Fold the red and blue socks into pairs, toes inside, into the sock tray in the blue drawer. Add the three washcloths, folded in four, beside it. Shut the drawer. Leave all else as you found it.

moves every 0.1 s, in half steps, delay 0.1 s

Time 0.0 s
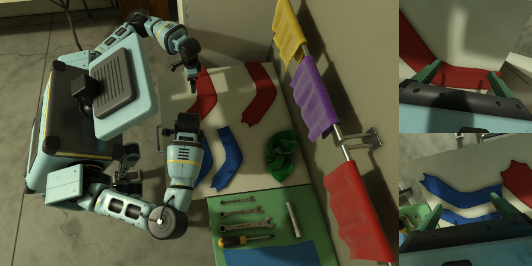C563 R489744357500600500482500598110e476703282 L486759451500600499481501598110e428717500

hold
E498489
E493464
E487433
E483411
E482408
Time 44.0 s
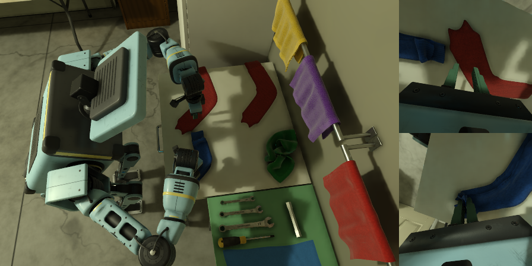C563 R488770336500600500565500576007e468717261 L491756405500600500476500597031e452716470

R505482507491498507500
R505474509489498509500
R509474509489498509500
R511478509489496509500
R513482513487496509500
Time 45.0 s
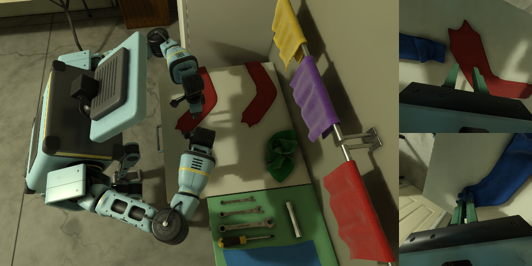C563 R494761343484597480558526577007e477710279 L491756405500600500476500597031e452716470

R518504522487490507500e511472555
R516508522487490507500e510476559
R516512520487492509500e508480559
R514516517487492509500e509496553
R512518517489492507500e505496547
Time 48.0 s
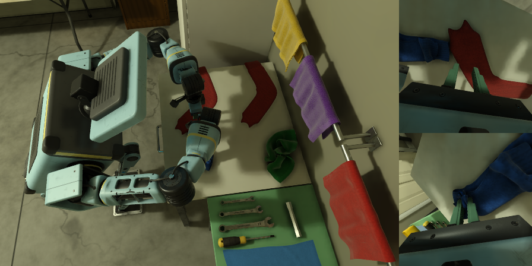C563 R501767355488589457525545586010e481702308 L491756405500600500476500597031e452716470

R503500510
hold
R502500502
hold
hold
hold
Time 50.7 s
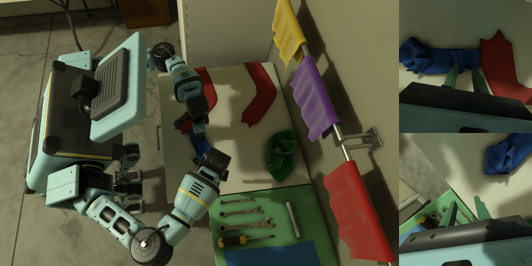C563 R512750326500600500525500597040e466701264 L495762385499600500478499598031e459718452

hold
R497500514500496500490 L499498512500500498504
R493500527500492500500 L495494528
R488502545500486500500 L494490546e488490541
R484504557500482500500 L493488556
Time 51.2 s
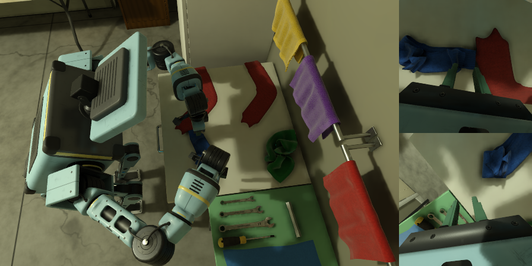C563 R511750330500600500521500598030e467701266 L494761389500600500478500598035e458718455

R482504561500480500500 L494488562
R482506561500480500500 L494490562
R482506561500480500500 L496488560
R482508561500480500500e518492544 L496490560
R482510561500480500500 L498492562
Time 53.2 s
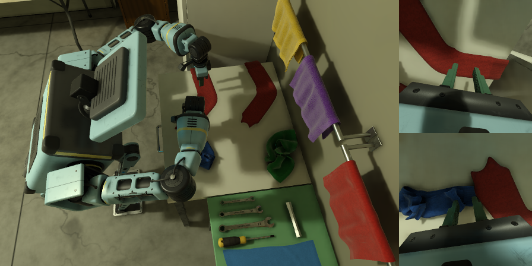C563 R493766387500600500457500590030e482705311 L497755449500600500478500598035e436718493

hold
hold
R500506498496500498500
R498510498492500495500
R498512498491500493500
R500512498490500495500
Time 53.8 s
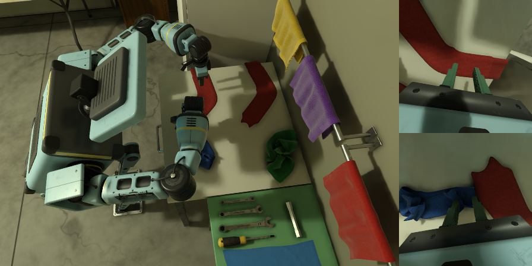C563 R493767387501600498457502590030e482705312 L497755449500600500478500598035e436718493

R500508498494500497500
hold
hold
hold
R500502500
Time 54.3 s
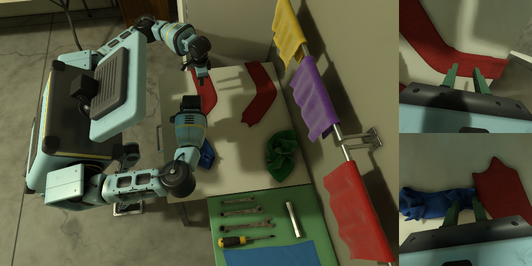C563 R492769387504600493457509590030e482705315 L497755449500600500478500598035e436718493

R500504500
R500506500
R500508500
R500508500
hold
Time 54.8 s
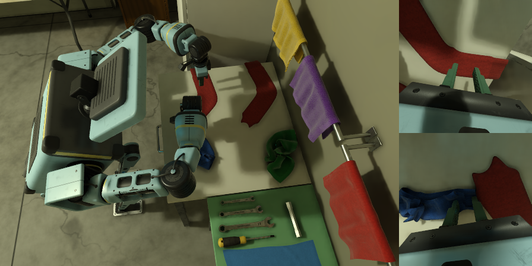C563 R493770387504600493457508590030e482705315 L497755449500600500478500598035e436718493

R500506498
hold
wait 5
R502508498498500500495
R502506496
R502506496500500500496
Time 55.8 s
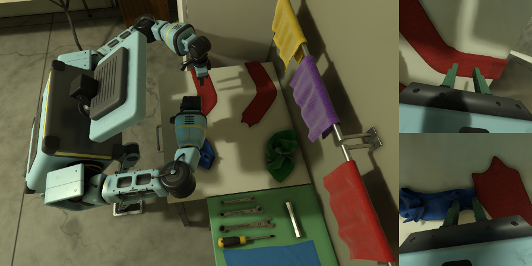C563 R493770386504600492457509590026e482705315 L497755449500600500478500598035e436718493

R503506494
R503506494500500500495
R503506494
R503506494500500502495
R503506494
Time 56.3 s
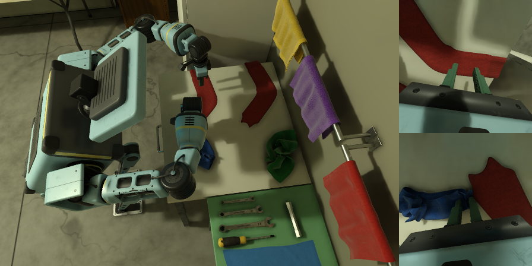C563 R493770385505600493457509590017e482705313 L497755449500600500478500598035e436718493

R503506494500500500487
R503504492
R503506492
R503506494
hold
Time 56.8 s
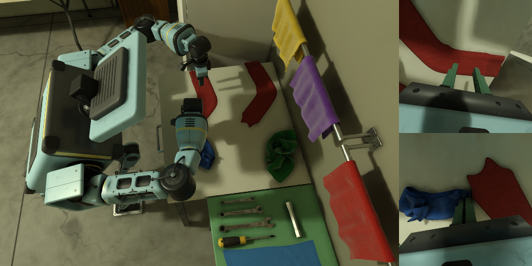C563 R494770384505600493457509590003e482705312 L497755449500600500478500598035e436718493

hold
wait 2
R502496498502502502500
R502490496504502504500
R503482492508504505500
R503474490510506505500
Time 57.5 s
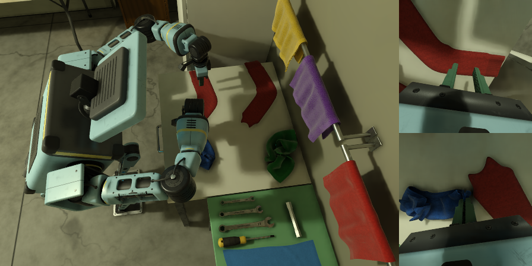C563 R494768383503600495458506591003e482705311 L497755449500600500478500598035e436718493

R505468488510508505500
R507470489510508505500
R510472485510508505500
R510472483512510505500
R510474481512510505500
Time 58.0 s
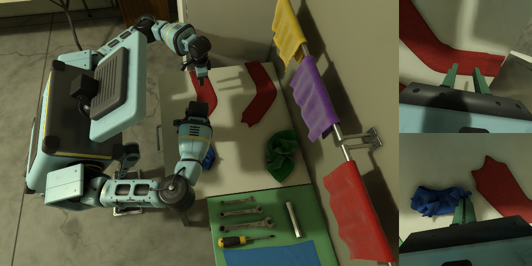C563 R496761380499600503464497593003e481704303 L497755449500600500478500598035e436718493

R510476479512508503500
R510480477510508503500
R510484475510510503500
R511488473512510503500
R509490473512510503500
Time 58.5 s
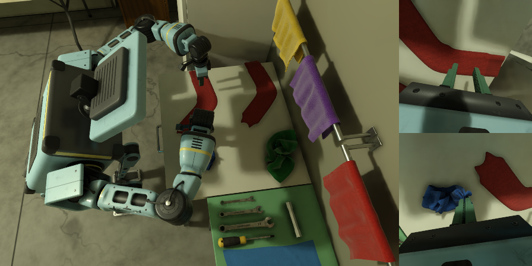C563 R499755374496599514473485595003e480704293 L497755449500600500478500598035e436718493

R509490471512510503500
R509492471510510503500e488504459
R509496475508508503500e489502467
R506500482506506503500e492502477
L500502500
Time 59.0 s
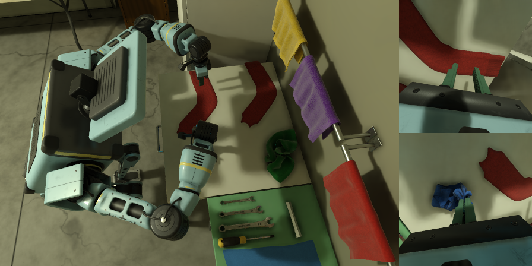C563 R501753367495597523481476595003e477706282 L497755449501600500478500598035e436718493

hold
hold
hold
R503498492504502500500
R503500486506506501500
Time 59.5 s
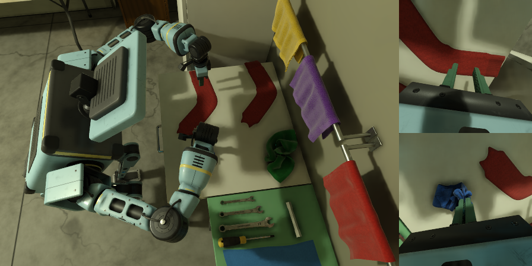C563 R501753366495597525482475595003e477706280 L497755449500600500478500598035e436718493

R504502478508508501500
R505504474510510501500
R507504471512510501500
R507506471512510501500
R507508473510512501500
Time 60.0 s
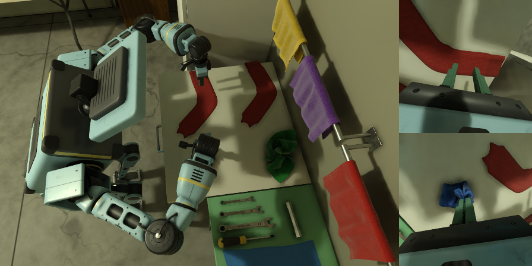C563 R502753360496594533489467594003e473709272 L497755449500600500478500598035e436718493

R505510474510512501500
R504510476510510501500
R504512478510508501500
R504516478510508499500
R504518478510508499500
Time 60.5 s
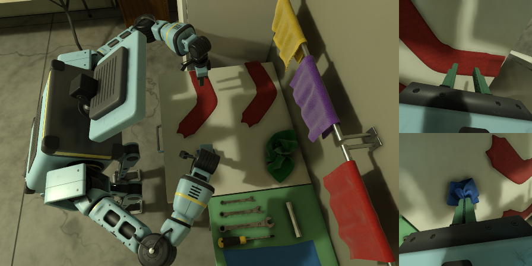C563 R504757353499591542499458591003e469714263 L497755449500600500478500598035e436718493

R502522478510508501500
R502524480508508501500
R501520486508506499500
R501514490506504501500
hold
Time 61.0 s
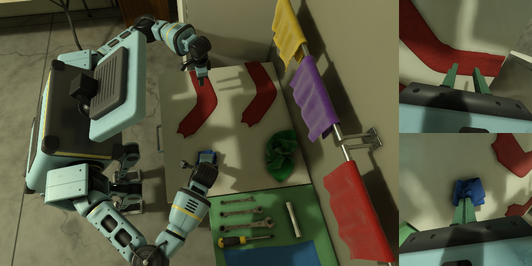C563 R505762348503587550504450587003e463718255 L497755449500600500478500598035e436718493

R500502500500502500500
hold
R500500500
hold
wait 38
R500504500
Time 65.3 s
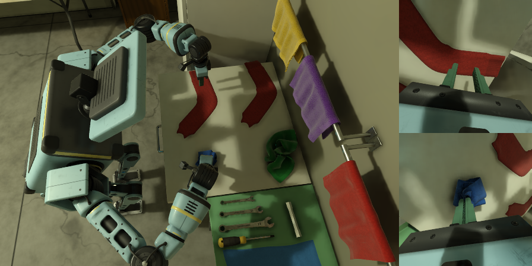C563 R505762347503587550505450586003e463719254 L497755449500600500478500598035e436718493

R500506498
R498510498500502500500
R498512498500504500500
R498514498e496498496
R498512498500504500500
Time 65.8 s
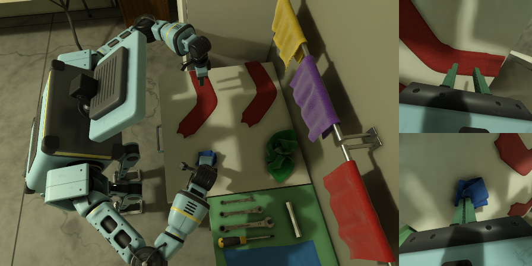C563 R504765347504587550507450586003e462720254 L497755449500600500478500598035e436718493

R498510498
R498508498
hold
hold
hold
R501504494500500502511
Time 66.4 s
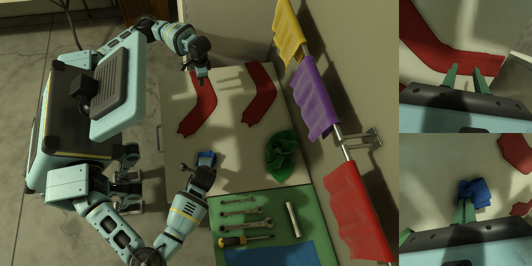C563 R504766347505586550508450586003e462720253 L497755449500600500478500598035e436718493

R501502490500500502519
R499500488
R499498488
R499498492
hold
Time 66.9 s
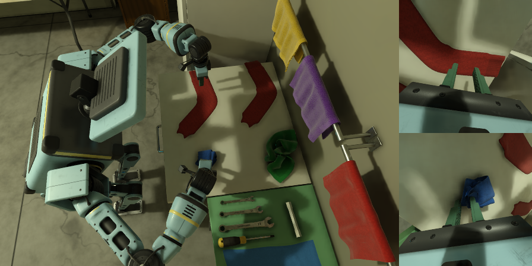C563 R504766345504586550508450586022e460720252 L497755449500600500478500598035e436718493

hold
R499492494
R497484488
R500476484
R500470484498500500508
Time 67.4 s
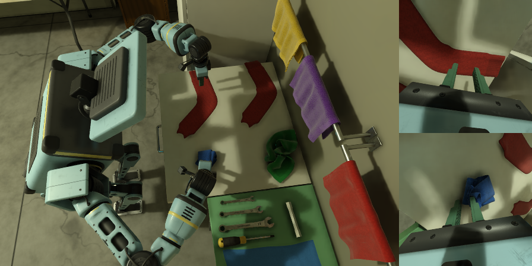C563 R504764343504587550508450586022e459720251 L497755449500600500478500598035e436718493

R501468486492504501500
R505468490484506502500
R511470493478508502500
R517472496474508501500
R520472496474508503500e530460543
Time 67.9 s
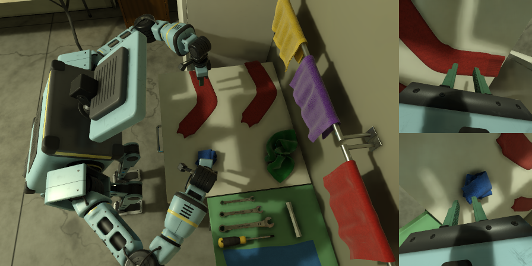C563 R505756339505591541512459590030e460715252 L497755449500600500478500598035e436718493

R524472498474510503500
R522478498480508502500
R516488500486504503500
R508494499492502501500
hold
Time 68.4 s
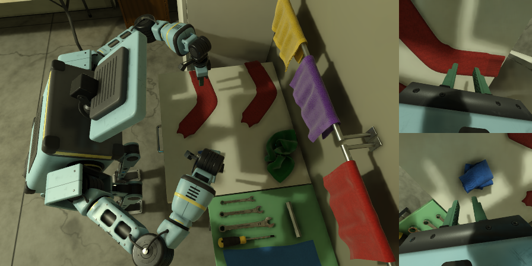C563 R510750339505597522519477596030e467707262 L497755449500600500478500598035e436718493

hold
hold
hold
R509502513498496496503 L513500509500500496494
R517502528497490492500 L528500519501498492500
R526502545493484487500 L543502530503498488500
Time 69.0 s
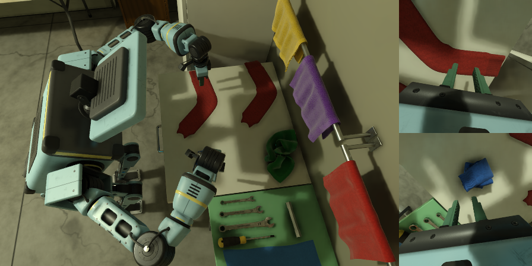C563 R510750339505598520519480596030e468706264 L497755449501600500479500598035e436718493

R533500557492480483500 L555502536504498484500
R538500564490478481500 L561500538504498482500
R538502562490478481500 L563500538506498482500
R538502562490478481500 L563500538506498482500
R538502562490476481500e520488564 L563500536504498482500e509496491
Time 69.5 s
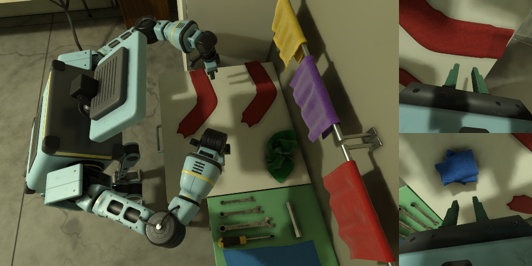C563 R519750354517598514498487599033e475704278 L512755459515599504477500597029e437719492

R538504562490476481500e516488564 L563500534504498482500e509496489
R540504560492478481500 L563498532504498480500e513498487
R540504562494478481500 L563500532506498480500
R542506564498478482500 L565500533506500480500
R543508571502478480500 L569504531506500480500
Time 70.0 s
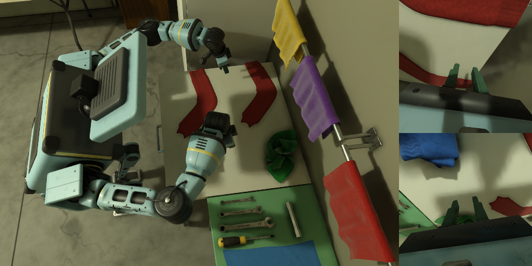C563 R530751371531595510476497597033e480703296 L529755469531595508475500597029e440719489

R545514573508478481500 L573508531504498480500
R547520577510478481500 L577512532504498480500
R549522577510478481500 L577514532506498480500
R547524577510476481500 L575516530506498480500
R543528571510476483500 L572518527506498478500
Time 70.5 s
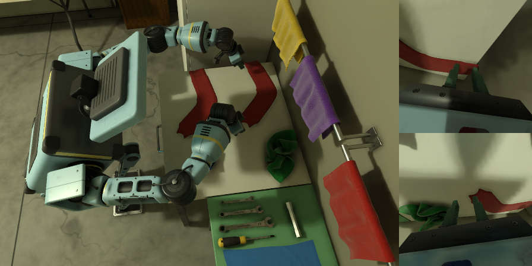C563 R542755391543587523456498590033e483709310 L548758477546588513474500596029e447721480

R540528560512478483500 L562518522506498478500
R535526550512478481500 L553520517504498480500
R529526535508484485500 L541522510504498484500
R522524522505490492500 L530522505503498490500
R513520513502496496500 L518520504
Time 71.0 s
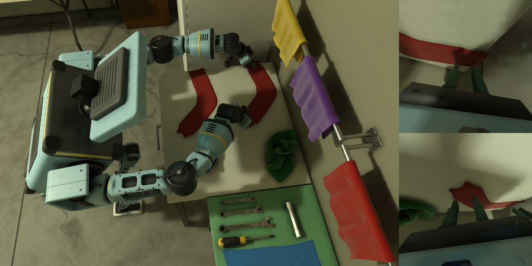C563 R553763405550578538439500579033e483718319 L564763483560578518472500596029e454725468

R507514507 L508514501
L502508500
hold
hold
hold
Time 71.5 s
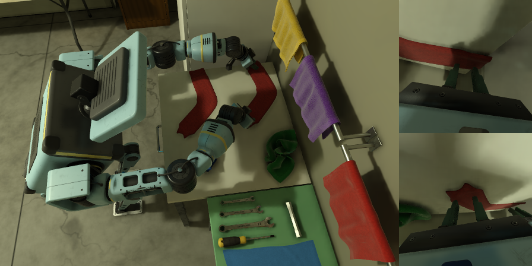C563 R555766407551576540438500578033e483720322 L566766484561577518471500596029e456726463

hold
R500506498 L500502498
R500512498 L502506496500502498500
R500516498 L502510496
R500512500 L500510498
R500506500
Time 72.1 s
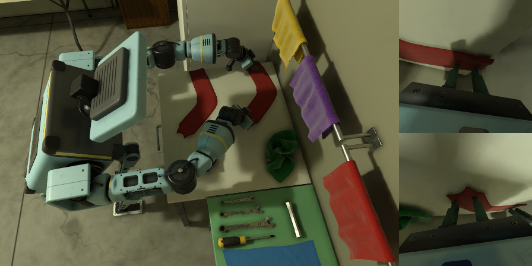C563 R555768407551576540438500578033e483721321 L566768483562576518472500596029e456727464

R500502500500500502497 L500504500
R500500500500500502496
hold
R500500500500500500503
hold
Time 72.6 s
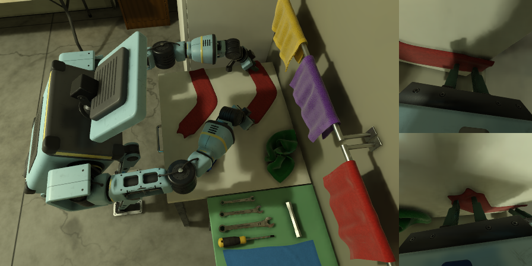C563 R555769407550577540438500578029e483722322 L566768483562576518472500596029e456728464

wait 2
R500502500 L500502500
R500506500 L500504500
R500508500 L500506500
R500508500 L500506500
L500508500
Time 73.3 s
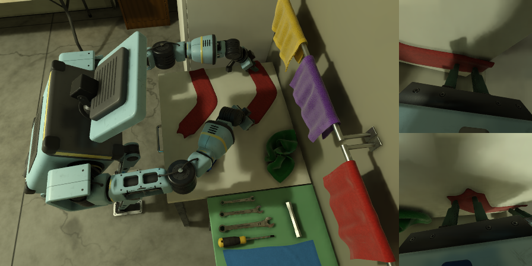C563 R555769407550577540438500578032e483722322 L566769483562576518472500596029e456728464

L500510500
R500510500
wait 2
R500508500
L500508500
R500510500500500500494 L500508500500500502494
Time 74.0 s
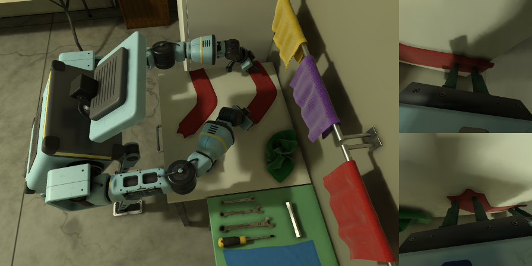C563 R555769407550576540438500578032e483722322 L566769483563576518472500596029e455728464

L500508498
R500508500498500502495 L500508498500500502496
L502508496
R500508500500498502494 L503508494500500502495
R500510500
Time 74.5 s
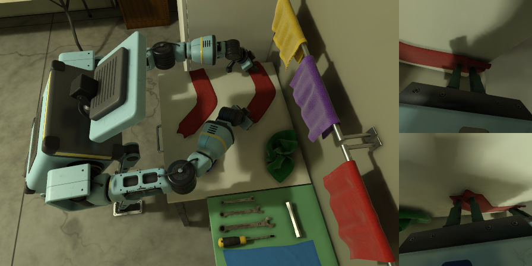C563 R554769407551576540438500578016e483722322 L567769482562576518472500596015e456728463

R502510500500500502496 L501508494500500500496
L503508494
R500508500498500502494 L503508494498500502494
R500510498498500500494 L503510492498500502494
L503508492
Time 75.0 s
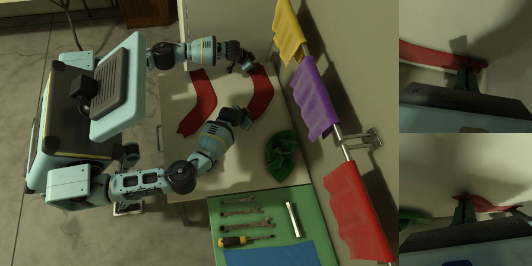C563 R554769407550576541437500578004e483722321 L567769481562576518472500596004e456728462

L501508494
L500510496500500502500
hold
R502508500
hold
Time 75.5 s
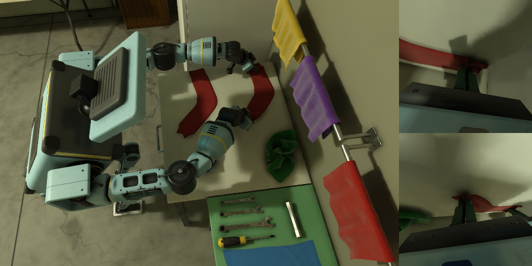C563 R554769407551576541437500578004e483722321 L567769480563576518472500596004e456728462

hold
R500498498 L500498500
R498488498 L498486500
R496470498500500502500 L494470499
R490458497 L488458499500498502500
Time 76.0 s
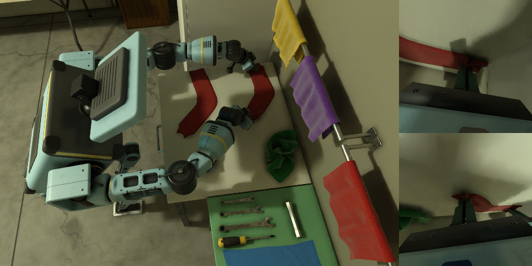C563 R554767407550577540438500578004e483721321 L567767480562576518472500596004e456728463

R484456496 L482456500
R480464494 L480462498
R477470494 L476470498
R471474493 L472474495
R459476492 L463476492
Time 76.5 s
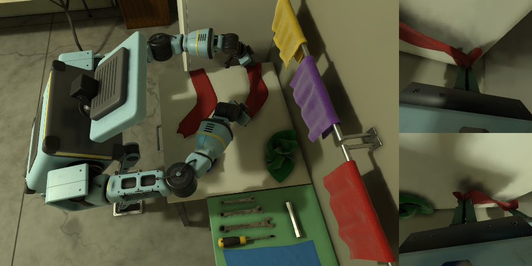C563 R550758406550577540438500578004e483715317 L562758479561577518471500596004e452724472

R449478489 L451476491e464490559
R441480486 L441478488
R433480483 L435480486
R429484483 L431486485
R427486485 L429488485
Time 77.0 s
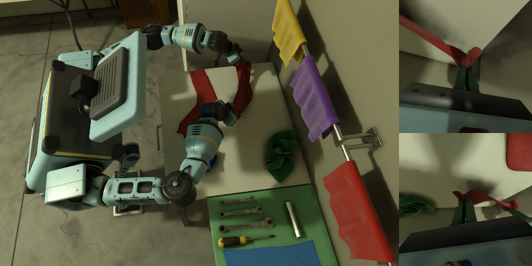C563 R534751402550577540438500578004e483709308 L547751476561577519471500596004e442723487

R429488487 L429490485
R431490487 L433492485e462494536
R437496486498500502500e494482481 L439496486e465492531
R443500486e493480485 L445502487500500504500
R445504489498502504500 L447506489498502504500
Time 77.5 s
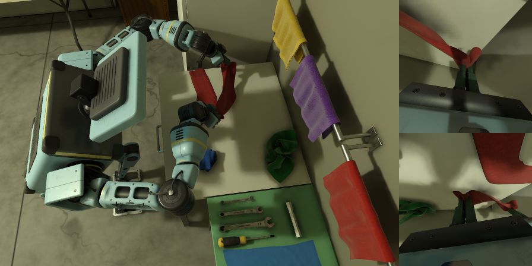C563 R515749398550577540438500578004e481705300 L529749472561577518471500596004e430722498

R447508489 L449508489498502504500
R447510491 L449510489498502504500
R447512489498502502500 L449512489499502506500
R447516489498502504500 L451516489
R449518491 L453518489500500504500
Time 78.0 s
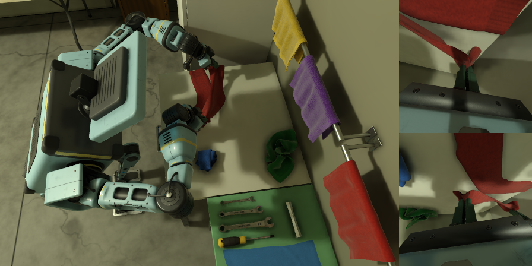C563 R501751395549579538439500579004e480703298 L515751469558579517473500596004e423723504

R451522491498500504500 L453522489498502504500
R455524490498502504500 L457524492498502504500
R463522492 L466520495
R474516495 L477514494500500502500e487496507
R486508499 L488508497
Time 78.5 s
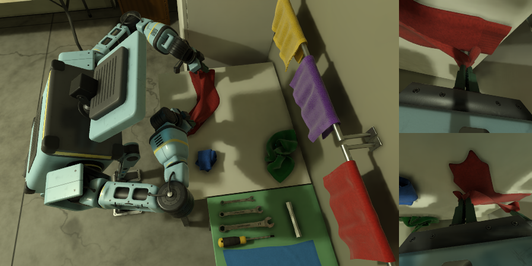C563 R489757393548580536440500580004e481704298 L504757467557581515474500596004e416726508

R496502500
hold
L500500500
hold
R498502500 L498502502
R494504501 L494504503
